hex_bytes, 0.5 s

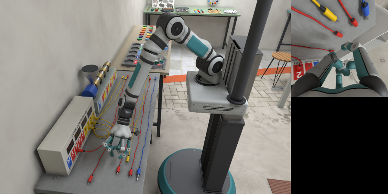R -136 794 684, -20 77 -61, -24 -64 -73, 38, tips 0 28 100, 19 -6 147, 16 22 107, -17 21 107, -19 -6 146. Base. Camera 872, 0 56 83, 100 0 0

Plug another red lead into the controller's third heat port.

8C680180A88E94566EC1B800800800800800800800800800800800800800800800800800800
